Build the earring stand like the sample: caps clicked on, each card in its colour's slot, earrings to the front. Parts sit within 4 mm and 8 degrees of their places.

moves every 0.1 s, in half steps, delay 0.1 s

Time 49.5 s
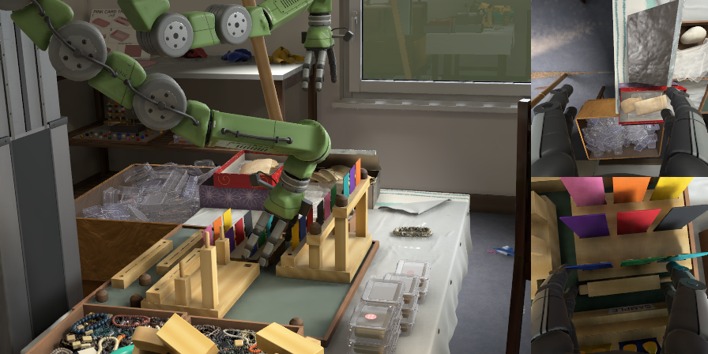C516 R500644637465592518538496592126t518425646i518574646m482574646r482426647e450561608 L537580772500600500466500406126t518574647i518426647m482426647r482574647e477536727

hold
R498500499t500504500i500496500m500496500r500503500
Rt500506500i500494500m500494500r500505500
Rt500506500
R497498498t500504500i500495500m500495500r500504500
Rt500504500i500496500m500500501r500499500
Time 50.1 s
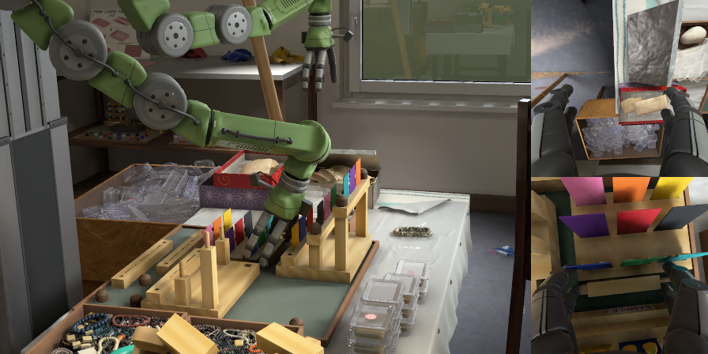C516 R500645637465592518538496592121t518432646i518568646m482570646r482430647e451561608 L537580772500600500466500406126t518574647i518426647m482426647r482574647e477536727

hold
R497490498t500500501i500497501m500494502r500505502
R496478500t500503502i500491502m500487502r500513503
R496456500t500507503i500485503m500481503r500518504
R498438499t500508502r500518503
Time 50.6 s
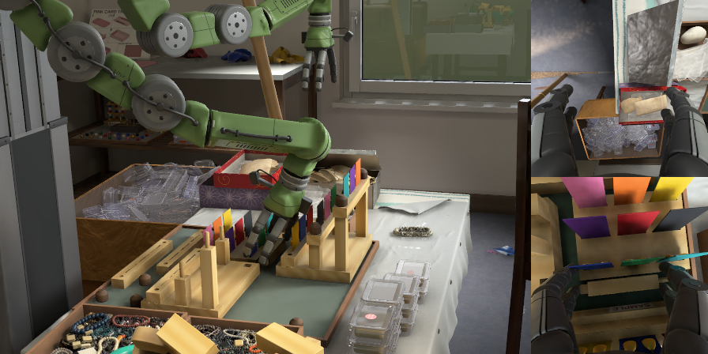C516 R500642636465592518538496592109t518435648i518561648m482568647r482431647e448563608 L537580772500600500466500406126t518574647i518426647m482426647r482574647e477536727

R498456499
R496482500
Ri500498500
R498498499i500499500r500516503
Rt500493497i500515497m500497500r500505500
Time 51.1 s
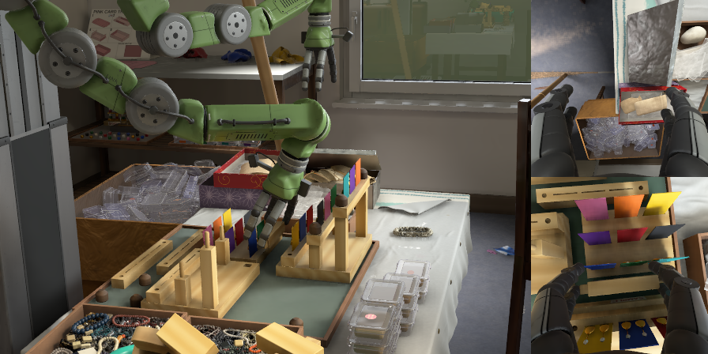C516 R500634637465592518538496592092t518442649i518550650m482567647r482431647e447563608 L537580772500600500466500406126t518574647i518426647m482426647r482574647e477536727

Rm500496500r500506500
R497490489r500507500
R497470467m500494501r500508501
R495454440m500492501
R492448410r500508502
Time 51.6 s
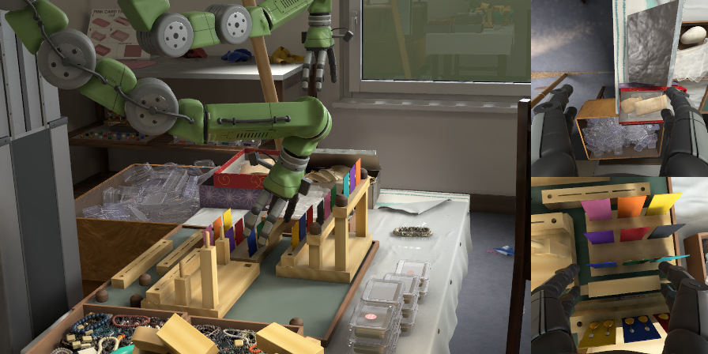C516 R500630632465592518538496592113t518435646i518564647m482569645r482432645e445564604 L537580772500600500466500406126t518574647i518426647m482426647r482574647e477536727

R491454389m500490502r500509502
R489466380m500490502r500510502
R489480380m500489503r500510503
R491498389m500488503r500511503
R493518401m500487503r500512503
